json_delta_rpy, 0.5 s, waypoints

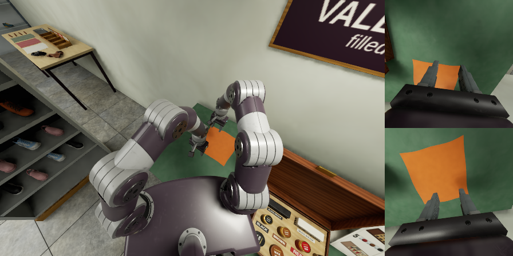R 477 -240 973, 1 0 -100, 71 70 1, 49. L 330 -90 973, 1 -1 -100, 71 71 0, 49. Base. Head -8 55. Camera 13 -12 1672, 57 -8 -82, -14 -99 0

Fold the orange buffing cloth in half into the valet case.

{"right": {"position": {"x": 45.4, "y": -95.4, "z": -120.4}, "rotation": {"roll": -0.1, "pitch": 0.2, "yaw": 2.3}}, "left": {"position": {"x": 41.8, "y": -100.7, "z": -119.1}, "rotation": {"roll": -0.1, "pitch": 0.0, "yaw": 1.6}}, "base": {"forward": -0.2, "left": 0.0, "turn_left": 0.0}}
